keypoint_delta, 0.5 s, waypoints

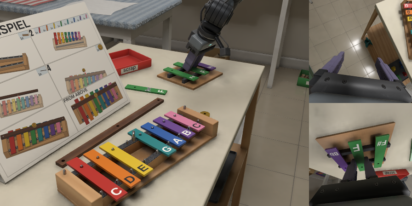R 127 436 1101, -32 91 28, -66 0 -75, 25. L 362 310 450, -39 91 -17, -49 -5 87, 94. Base. Camera 474, 1 47 88, 100 -2 0

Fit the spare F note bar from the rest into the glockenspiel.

R497466493484500481517500518 L500500500
